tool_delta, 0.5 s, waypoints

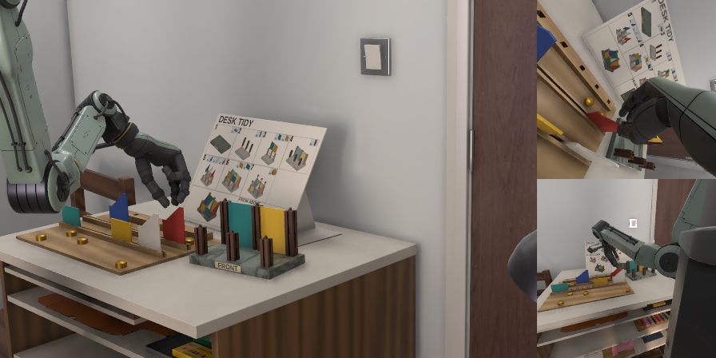R -242 458 1945, 32 90 -30, 71 -2 71, 15, tips 20 39 148, 31 73 150, 8 73 150, -13 49 80. Base. Camera 581, -1 21 98, 100 4 0

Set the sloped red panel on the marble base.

R517500534500500499497t500502501i500496500m500496500r500500500 B500500500
